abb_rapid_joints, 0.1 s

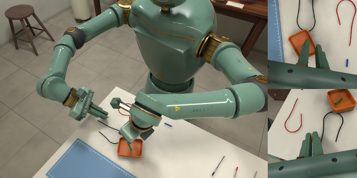R joints 111 10 -85 54 -76 100 -111, 614 44 35, -41 65 -64, 84 54 0, 5. L joints 137 41 -107 89 148 -96 159, 614 188 71, -2 -25 -97, -100 8 0, 16. Torso joints 96. Camera 829 374 639, -49 -42 -77, -65 76 0
T_ROB_R: MoveAbsJ [110.7,10.3,-85.0,54.3,-76.1,99.9,-111.4], vmax, fine, tool0;
T_ROB_R: g_MoveTo 4.5;
T_ROB_L: MoveAbsJ [137.2,40.8,-107.2,88.8,148.2,-96.2,158.9], vmax, fine, tool0;
T_ROB_L: g_MoveTo 15.5;
Set_torso [95.7];

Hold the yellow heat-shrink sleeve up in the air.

T_ROB_R: MoveAbsJ [112.3,10.1,-84.7,53.7,-75.9,101.4,-111.3], vmax, fine, tool0;
T_ROB_R: g_MoveTo 0.4;
